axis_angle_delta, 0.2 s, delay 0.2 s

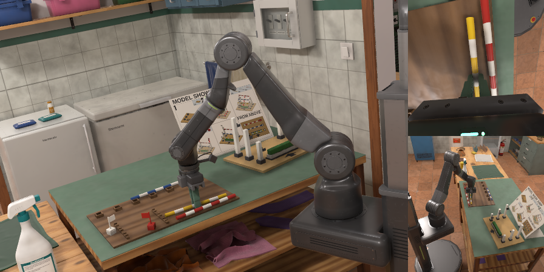R 514 154 21, 0 0 -100, -89 45 0, 11. Base. Camera -603 1297 763, 64 -71 -30, -77 -62 -16

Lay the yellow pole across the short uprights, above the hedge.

position: -0.2 -1.9 3.9; rotation: -0.11 -0.08 0.99 0.3; gripper: 0.0
base: 0.0 0.0 0.0
